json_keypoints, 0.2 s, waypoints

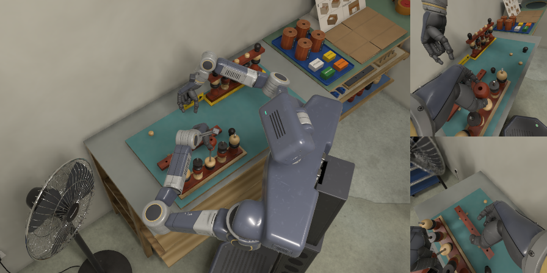R 496 -298 293, -32 42 -85, 94 5 -33, 27, tips 15 18 124, 15 76 126, 6 43 74, -10 40 66, -21 39 59. L 360 -203 262, -36 -18 -91, -43 90 0, 27, tips 15 -17 125, 15 -73 125, 7 -45 63, -10 -43 56, -22 -42 51. Base. Camera 31 686 1650, 21 -53 -82, -93 -38 1
{"right": {"points": [534.5, -349.0, 395.0, 474.0, -299.6, 300.9, 518.2, -297.1, 285.5], "thumb": [15.5, 17.6, 124.1], "index": [15.2, 75.9, 125.6], "middle": [5.9, 43.0, 74.0], "ring": [-9.8, 40.0, 65.9], "little": [-21.1, 39.3, 59.3]}, "left": {"points": [403.1, -181.7, 371.8, 349.3, -181.7, 262.0, 369.8, -224.2, 262.1], "thumb": [14.8, -17.0, 124.5], "index": [14.5, -73.0, 125.3], "middle": [6.5, -45.1, 62.8], "ring": [-10.5, -42.7, 56.0], "little": [-21.8, -41.6, 50.9]}, "base": [0.0, 0.0, 0.000]}

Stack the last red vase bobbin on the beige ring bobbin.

{"right": {"points": [525.5, -359.3, 398.2, 474.0, -323.9, 293.0, 519.7, -321.7, 281.9], "thumb": [15.5, 17.3, 124.1], "index": [15.1, 75.7, 125.6], "middle": [5.8, 43.5, 73.6], "ring": [-9.9, 40.2, 65.4], "little": [-20.8, 39.3, 59.4]}, "left": {"points": [403.0, -180.8, 372.4, 352.6, -187.7, 262.5, 366.5, -216.6, 262.6], "thumb": [15.8, -31.7, 122.4], "index": [16.2, -59.5, 122.7], "middle": [6.5, -43.8, 63.9], "ring": [-10.7, -43.0, 55.6], "little": [-20.9, -40.3, 52.1]}, "base": [0.0, 0.1, 0.000]}
